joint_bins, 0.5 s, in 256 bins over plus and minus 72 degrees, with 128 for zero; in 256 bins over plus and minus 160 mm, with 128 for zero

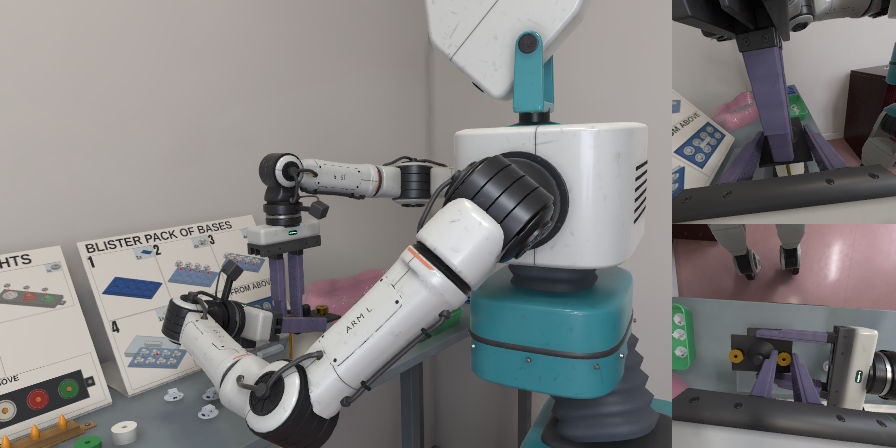R joints 86 -1 -79 69 -98 100 84, 485 50 129, 0 0 -100, 26 97 0, 24. L joints 39 26 -34 76 -68 79 -78, 479 13 107, -16 -95 -26, -99 17 0, 72. Torso joints 373. Base. Camera -132 840 439, 54 -83 -15, -84 -54 -4

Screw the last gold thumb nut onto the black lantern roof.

126 128 131 129 125 130 233 20 128 128 128 128 128 128 128 123 128 128 128 128
